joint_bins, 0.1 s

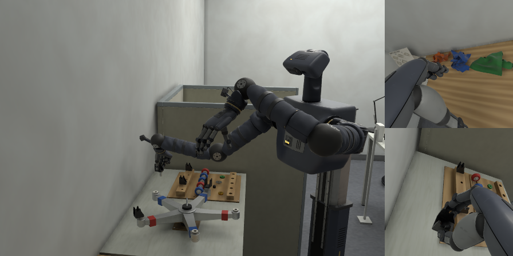R joints 36 30 25 57 -32 -99 103, 451 -687 928, 14 -17 -98, -79 -62 0, 25, tips 15 26 124, 25 66 125, 6 66 125, -10 42 56, -22 42 51. L joints 103 32 -73 103 71 -98 66, 546 95 1280, 0 0 -100, -100 0 0, 96, tips 15 12 123, 21 -106 124, 4 -106 125, -13 -107 122, -28 -104 102. Torso joints 790. Base. Camera 1134 1150 1672, -42 -87 -26, -90 43 0

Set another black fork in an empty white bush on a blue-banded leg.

139 121 125 116 121 121 146 26 128 128 128 128 128 128 128 128 128 128 128 128 128 128 128 128 128 128 128 128 128 128 255 128 128 128 128 128 128 128 128 128 128 128 128 128 128 128 128 128 128 128
